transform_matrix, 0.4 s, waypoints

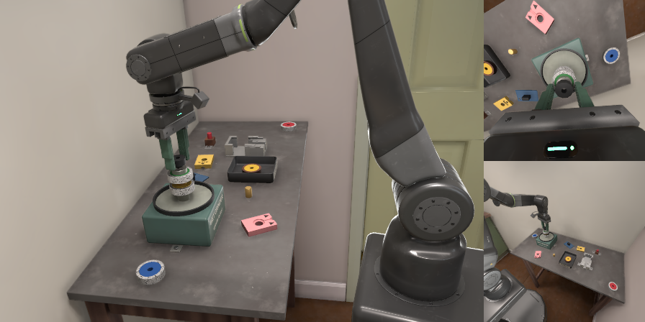R 566 20 1077, 0 0 -100, 11 99 0, 42. Base. Camera 118 685 1447, 36 -82 -44, -93 -37 -7
matrix: -0.994 0.111 -0.003 0.566 0.111 0.994 0.001 0.020 0.003 0.000 -1.000 1.077; gripper: 0.042
base: 0.000 0.000 0.000

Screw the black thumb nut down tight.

matrix: -0.994 0.111 -0.004 0.565 0.111 0.994 0.000 0.020 0.004 0.000 -1.000 1.077; gripper: 0.019
